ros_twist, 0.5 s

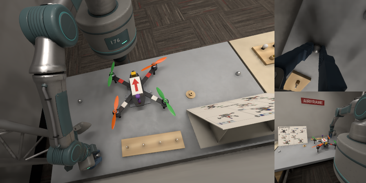R 651 -369 12, 0 0 -100, -100 1 0, 22. Base. Camera 790 -118 684, -45 10 -89, 45 89 -12

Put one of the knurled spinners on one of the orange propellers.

twist: {linear: {x: -0.005, y: 0.008, z: 0.055}, angular: {x: 0.00, y: 0.00, z: 0.00}}
gripper: {position: 0.001}
cmd_vel: {linear: {x: 0.000, y: 0.000}, angular: {z: 0.000}}
